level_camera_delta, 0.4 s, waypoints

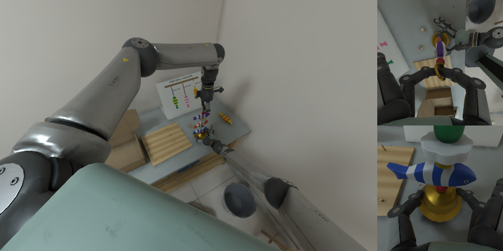R 93 779 528, -42 49 77, 84 -11 53, 64, tips 0 -42 146, 23 103 128, 0 39 147, -23 103 128. L 91 521 534, -1 100 0, 23 0 -97, 0, tips 0 10 129, 23 -102 129, 0 -5 131, -23 -102 130. Base. Head 23 52. Camera 809, 0 79 62, 100 0 0

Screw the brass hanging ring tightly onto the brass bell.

R500500500500500500485t500507500i500500500m500488499r500500500 L500501501t500489492i500506505m500518487r500506505 B500500500
